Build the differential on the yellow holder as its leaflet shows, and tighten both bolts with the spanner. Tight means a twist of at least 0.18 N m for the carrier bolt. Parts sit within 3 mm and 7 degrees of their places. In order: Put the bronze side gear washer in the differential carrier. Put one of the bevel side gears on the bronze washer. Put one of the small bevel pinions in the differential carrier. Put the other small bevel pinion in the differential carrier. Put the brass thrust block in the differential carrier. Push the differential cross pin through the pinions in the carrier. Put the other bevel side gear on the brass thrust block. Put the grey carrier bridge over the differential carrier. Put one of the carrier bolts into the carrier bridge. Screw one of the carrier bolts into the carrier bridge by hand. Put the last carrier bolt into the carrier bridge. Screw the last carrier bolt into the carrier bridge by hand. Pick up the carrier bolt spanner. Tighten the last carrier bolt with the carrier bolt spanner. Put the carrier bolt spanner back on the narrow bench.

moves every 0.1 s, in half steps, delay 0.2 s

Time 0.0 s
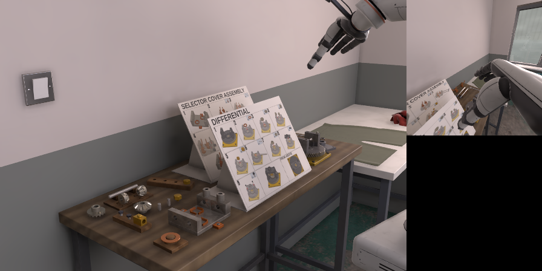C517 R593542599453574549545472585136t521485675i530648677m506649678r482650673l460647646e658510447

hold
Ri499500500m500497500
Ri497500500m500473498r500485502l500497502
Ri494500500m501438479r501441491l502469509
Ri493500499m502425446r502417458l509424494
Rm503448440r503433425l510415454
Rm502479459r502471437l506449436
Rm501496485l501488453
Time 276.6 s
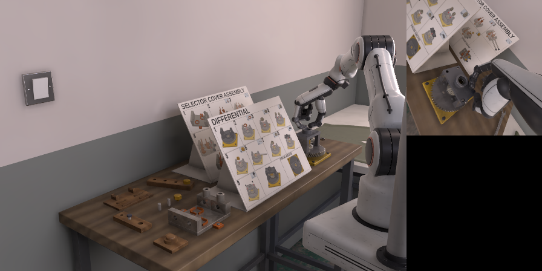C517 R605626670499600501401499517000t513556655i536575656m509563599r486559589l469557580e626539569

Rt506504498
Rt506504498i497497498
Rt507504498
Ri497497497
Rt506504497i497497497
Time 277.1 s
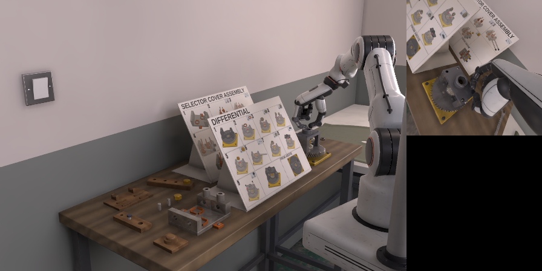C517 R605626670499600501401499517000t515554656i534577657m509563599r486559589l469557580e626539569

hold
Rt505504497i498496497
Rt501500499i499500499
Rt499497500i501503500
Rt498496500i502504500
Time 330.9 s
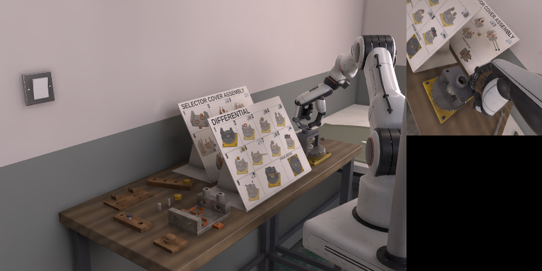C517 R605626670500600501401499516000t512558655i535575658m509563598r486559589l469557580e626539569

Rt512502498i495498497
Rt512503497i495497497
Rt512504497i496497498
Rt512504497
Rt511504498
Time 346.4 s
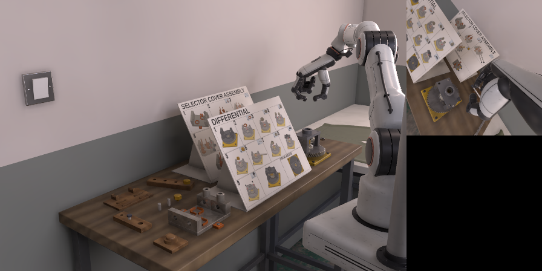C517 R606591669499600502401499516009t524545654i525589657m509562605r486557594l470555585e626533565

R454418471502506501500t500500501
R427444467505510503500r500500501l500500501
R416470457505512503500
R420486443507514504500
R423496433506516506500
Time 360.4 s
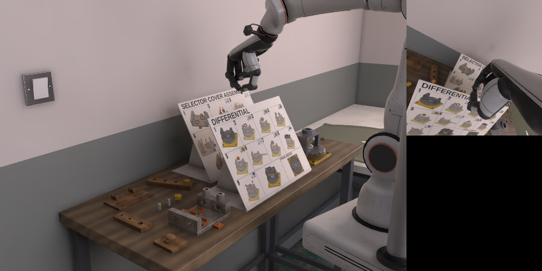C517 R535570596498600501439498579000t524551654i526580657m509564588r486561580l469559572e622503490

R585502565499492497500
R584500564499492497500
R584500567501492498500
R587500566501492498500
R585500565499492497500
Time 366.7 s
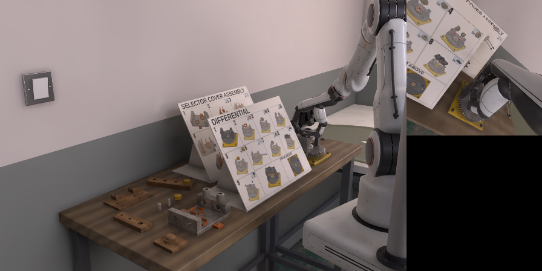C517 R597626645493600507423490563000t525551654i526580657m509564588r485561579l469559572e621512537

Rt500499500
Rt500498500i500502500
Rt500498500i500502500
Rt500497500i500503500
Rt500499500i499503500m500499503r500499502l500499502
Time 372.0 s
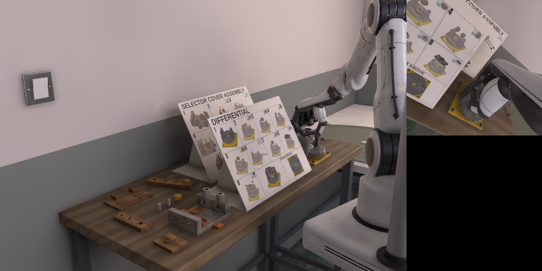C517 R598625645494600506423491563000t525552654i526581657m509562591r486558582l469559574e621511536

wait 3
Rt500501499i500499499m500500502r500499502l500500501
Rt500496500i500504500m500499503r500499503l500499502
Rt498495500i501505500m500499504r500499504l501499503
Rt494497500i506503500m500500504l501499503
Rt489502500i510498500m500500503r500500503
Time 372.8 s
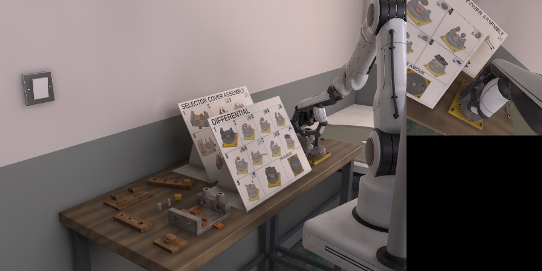C517 R598626645494600506423491563004t524548654i526584656m509563592r486559583l469559574e621511536

Rt488506500i511494500m500500503l500500502
Rt492507500i507493500r500500502
Rt498507500i501494500m500500502l501500502
Rt504507499i497493498r500499502
Rt506507499i495493498m500500501
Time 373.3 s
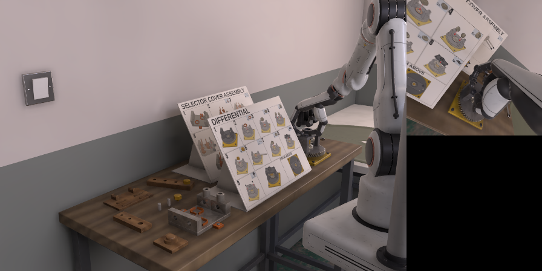C517 R598626645494600506423491563000t511556654i538577657m509563597r486559586l469558578e621511536

Rt506504499i496496499m500500501
Rt506503499
Rt506502498i497499498r500500501
Rt507502498i496499498
Rt508502498i496499498m500500501l500500501
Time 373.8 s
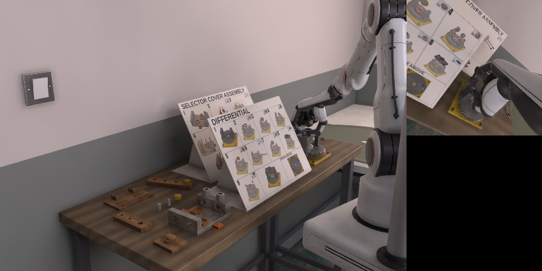C517 R598625645494600506423491563000t515556654i534576656m509563598r486558588l470558578e621511536

Rt509503498i496499498
Rt509503498i496498498
Rt508504498i496497498
Rt507504498
Rt504498500i498502500
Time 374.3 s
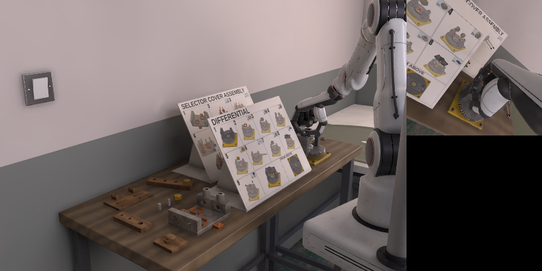C517 R598625645494600506423491563000t522553654i527580657m509563599r486558588l469558579e621511536

Rt502495500i499505500
hold
Rt496497500i503503500
Rt490501500i509499500
Rt486505500i512495500
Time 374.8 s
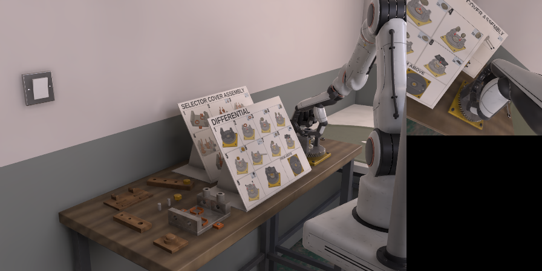C517 R598626645494600506423491563005t525548654i526585657m509563599r486558588l469558579e621511536

Rt488507500i509494500
Rt496507499i504494499
Rt502507499i498494498
Rt506507499i496493498
Rt506504499i496495498
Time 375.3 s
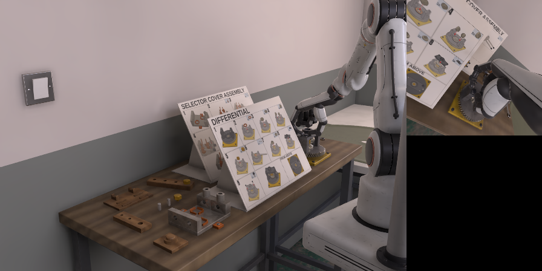C517 R598626645494600506423491563000t512557654i537576656m509563599r486558588l469558579e621511536

Rt506503499
Rt506502499i497498499
Rt507502498i497499498
Rt508501498i496499498
Rt508502498i495499498
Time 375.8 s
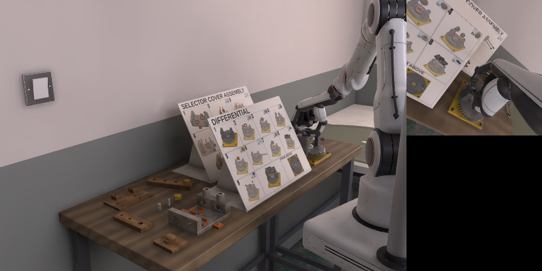C517 R598625645494600506423491563000t515556654i534576656m509563599r486558588l469558579e621511536

Rt509502498i495498498
Rt509503498i496497498
Rt508504498i497496498
Rt504499500i498501500
Rt502497500i498503499
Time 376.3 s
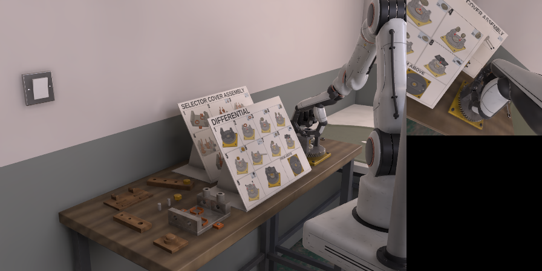C517 R597625645494600506423491563000t524552654i527580657m509563599r486558588l469558579e621511536

Rt501495500i499505500
Rt498496500i501504500
Rt493499500i507501500
Rt488504500i512497500
Rt487507500i511494500
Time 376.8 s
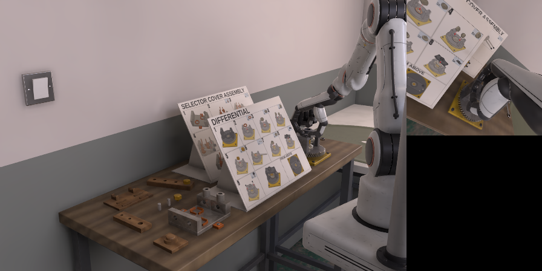C517 R598626645494600506423491563005t523548654i528585657m509563599r486558588l469558579e621511536

Rt492507500i506494500
Rt499506499i500494499
Rt504506499i496493498
Rt506506499i495493498
Rt506504500i497496499
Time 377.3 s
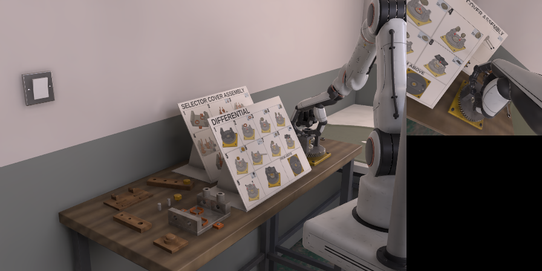C517 R598626645494600506423491563000t512557653i537576656m509563599r486558588l469558579e621511536

Rt506503499i498498499
Rt506502498i497499498
Rt507502498i496499498
Rt508502498i495499498
Rt509502498i495499498
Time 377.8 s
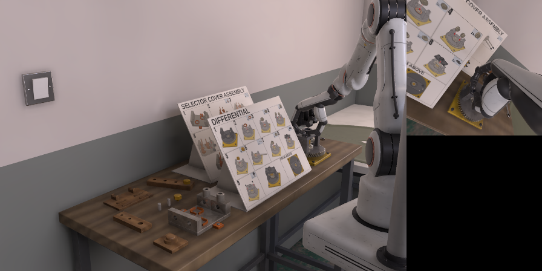C517 R598625645494600506423491563000t515556654i533577657m509563599r486558588l469558579e621511536

Rt510503498i496498498
Rt509504497i497496497
hold
Rt503498500i499502499
Rt502495500i499505499
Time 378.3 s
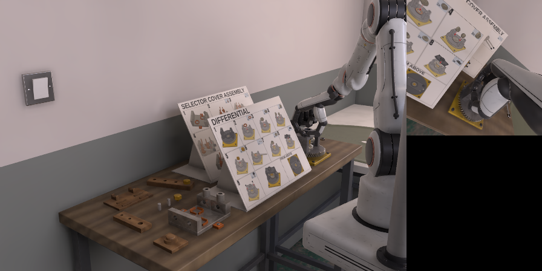C517 R597626645494600506423491563000t524552653i526580657m509563599r486558588l469558579e621511536

Rt500495500i500505500
Rt495497500i504503500
Rt489502500i510498500
Rt486506500i512494500
Rt490507500i508493500
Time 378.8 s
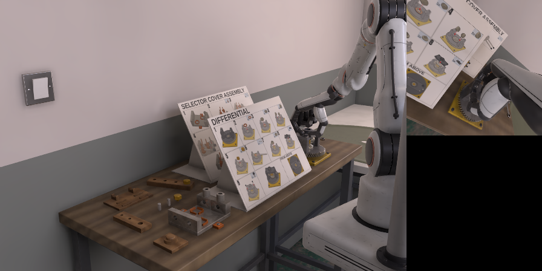C517 R598626645494600506423491563004t520548654i531585656m509563599r486558588l469558579e621511536

Rt496507500i502494500
Rt503507499i498494498
Rt506507499i496493498
Rt506504499i496495498
Rt506503499i497498499
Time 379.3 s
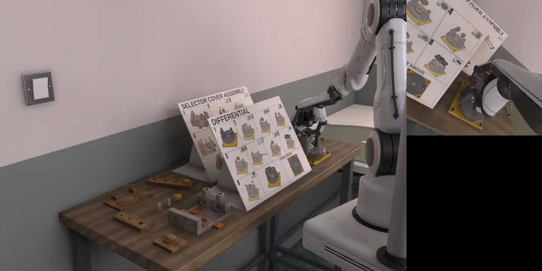C517 R598625645494600506423491563000t512558654i537574655m509563599r486558588l469558579e621511536

Rt507502499i497499499
Rt507502498i496499498
Rt508502498i496499498
Rt508502497i495498497
Rt509503497i495497497
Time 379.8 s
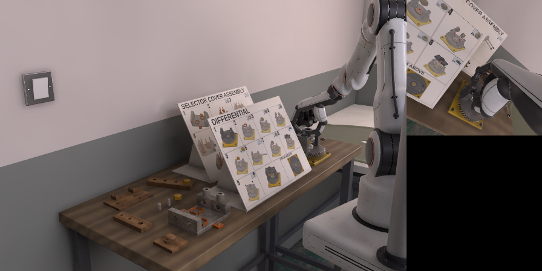C517 R598625645494600506423491563000t517554654i532579657m509563599r486558588l469558579e621511536

Rt508504497i495496498
Rt507505498
Rt503499500i498501500
Rt502497500i499504500
R501502498t501495500i500505500
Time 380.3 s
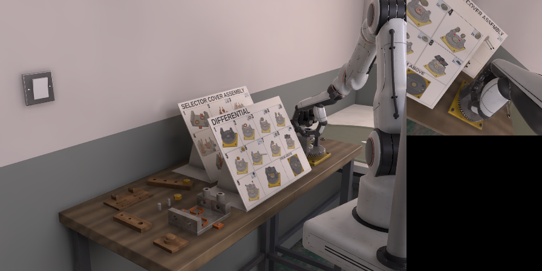C517 R597625645494600506423491563000t525551654i526581657m509563599r486558588l469558579e621511536

Rt497496500i502504500
Rt491500500i508500500
Rt487504500i512496500
Rt488507500i511494500
Rt494507500i505494500
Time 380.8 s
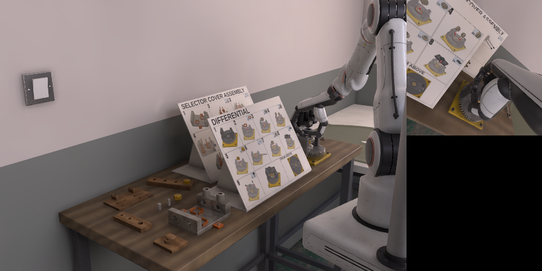C517 R598626645494600506423491563003t517549654i534584657m509563599r486558588l469558579e621511536

Rt500507499i499493499
Rt505507499i495493498
Rt506506499i495494498
Rt506503499i497497499
Rt506502499i498498499
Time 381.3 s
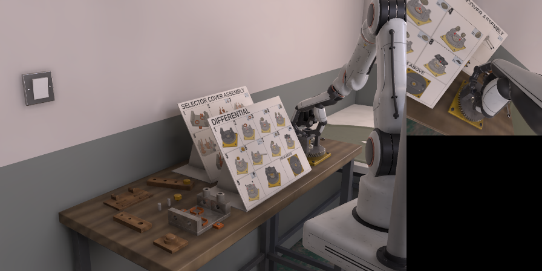C517 R598626645494600506423491563000t513558654i535574656m509563599r486558588l469558579e621511536

Rt507502498i497499498
Rt507502498i496499498
Rt508502498i495499498
Rt509502498i495498498
Rt510503498i496497498
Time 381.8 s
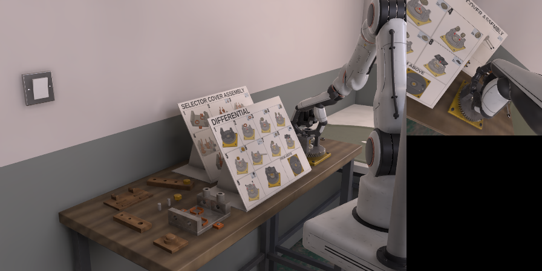C517 R598626645494600506423491563000t517555654i531578657m509563599r486558588l469558579e621511536

Ri497496498
Rt506505498
Rt503497500i499503499
Rt502495500i499505499
Rt499495500i500505500
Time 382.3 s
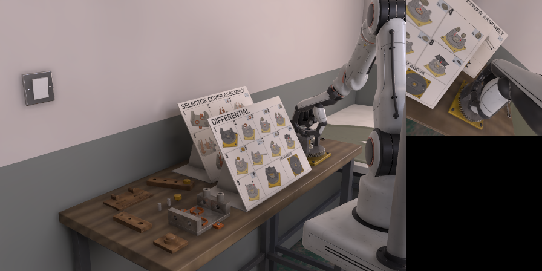C517 R597626645494600506423491563000t526551654i526582657m509563599r486558588l469558579e621511536

Rt493498500i505502500
Rt488503500i511498500
Rt487506500i513494500
Rt491507500i507493500
Rt498507499i501493499
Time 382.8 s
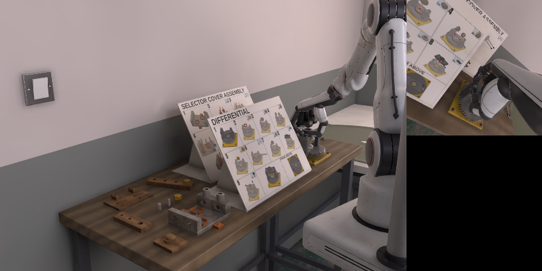C517 R598626645494600506423491563000t512552654i538581657m509563599r486558588l469558579e621511536

Rt504507499i497493498
Rt506507499i495494498
Rt506504499
Rt506502499i497498499
Rt506502498i497499498
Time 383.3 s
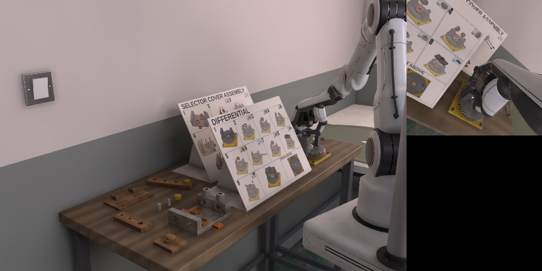C517 R598626645494600506423491563000t513558654i535575656m509563599r486558588l469558579e621511536

Rt507502498
Rt508502498i496499498
Rt509502498i495498498
Rt510503498i495498498
Rt509504498i496497498
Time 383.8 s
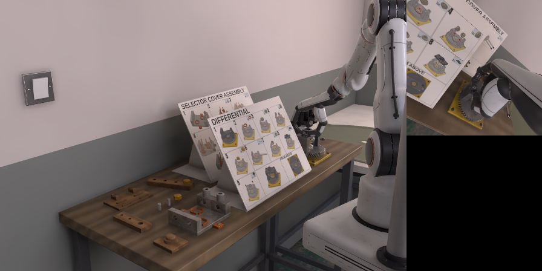C517 R598626645494600506423491563000t518554654i530579657m509563599r486558588l469558579e621511536

hold
Rt503498500i499501499
Rt502495500i499504499
Rt501495500i499505500
Rt496497500i503504500
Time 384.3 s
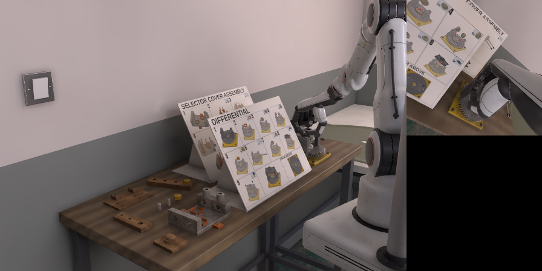C517 R598626645494600506423491563002t526549654i526583656m509563599r486558588l469558579e621511536

Rt490501500i509499500
Rt486505500i512495500
Rt488507500i509493500
Rt495507500i504494500
Rt502507499i499494499
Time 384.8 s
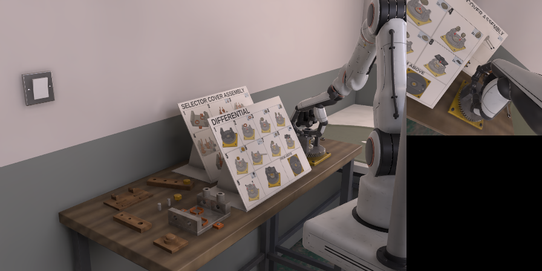C517 R598626645494600506423491563000t511552654i538581657m509563599r486558588l469558579e621511536

Rt506507498i496493498
Rt507504499i496495498
Ri497498499
Rt506502499i497499499
Rt507502498i497499498
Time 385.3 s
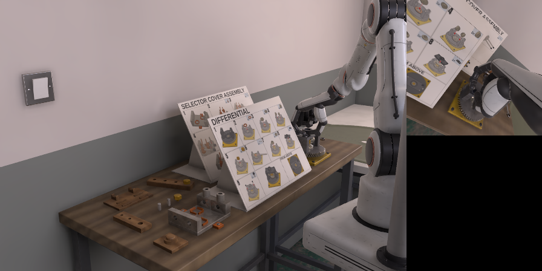C517 R598626645494600506423491563000t514557654i536575656m509563599r486558588l469558579e621511536

Rt508502498i496499498
Rt508502498i495499498
Rt509502498i495498498
Rt509503498i496497498
Rt508504497
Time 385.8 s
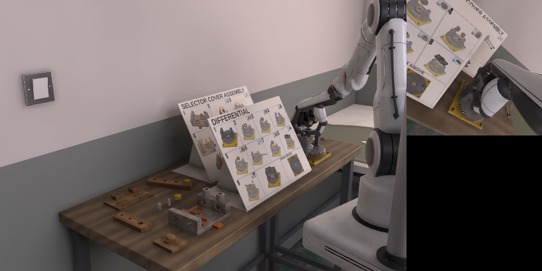C517 R598626645494600506423491563000t519553654i529580657m509563599r486558588l469558579e621511536

Rt504499500i498501499
Rt502497500i498503499
Rt501495500i499505500
Rt498496500i501504500
Rt493499500i507501500
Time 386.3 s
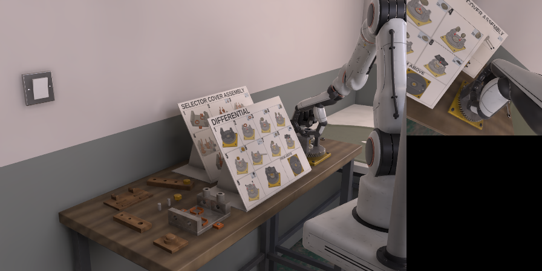C517 R598626645494600506423491563002t526550654i525583657m509563599r486558588l469558579e621511536

Rt487503500i511497500
Rt487507500i512494500
Rt492507500i506494500
Rt499507499i500494499
Rt505507499i496493498
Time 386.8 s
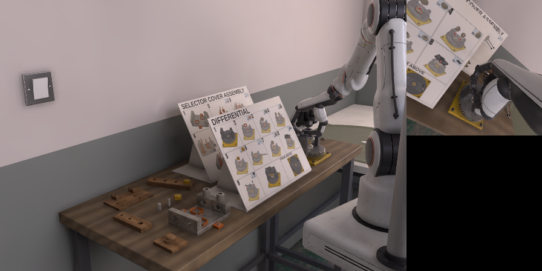C517 R598626645494600506423491563000t511554654i539580657m509563599r486558588l469558579e621511536

Rt506506499i495493498
Rt506504499i497496499
Rt506503499i497498499
Rt507502498i497499498
Rt508502498i496499498
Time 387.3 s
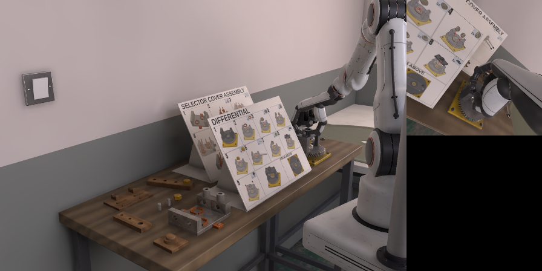C517 R598625645494600506423491563000t513557654i535575657m509563599r486558588l469558579e621511536

Rt508502497i495498497
Rt509503497i495498497
Rt509504497i496497497
Rt508504498i497496498
hold
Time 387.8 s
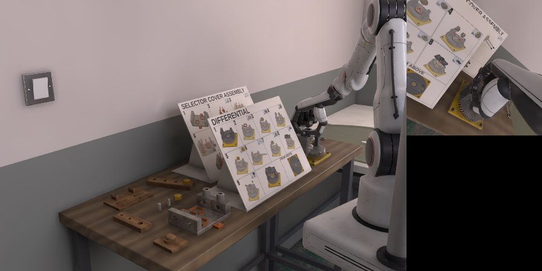C517 R598625645494600506423491563000t522553654i528580657m509563599r486558588l469558579e621511536

Rt502498500i498502500
Rt502495500i499505500
Rt500495500
Rt495497500i505503500
Rt489502500i510498500
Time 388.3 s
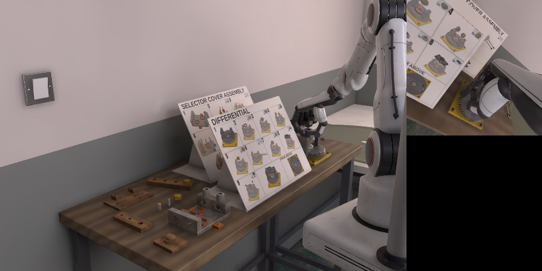C517 R598626645494600506423491563005t526548654i526585657m509563599r486558588l469558579e621511536

Rt486506500i512494500
Rt490507500i508493500
Rt496507499i502494499
Rt503507499i498494498
Rt506507499i495493498
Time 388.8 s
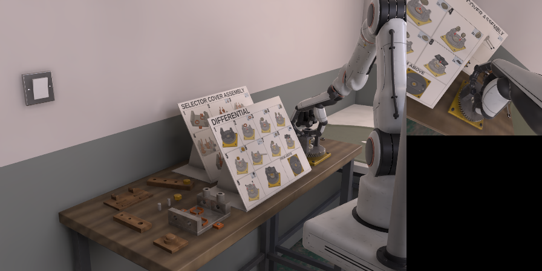C517 R598626645494600506423491563000t511555654i539578657m509563599r486558588l469558579e621511536

Rt506504499i496495499
Rt506503499i497498499
Rt506502498i497498498
Rt507502498i496499498
Rt508502497i496499498
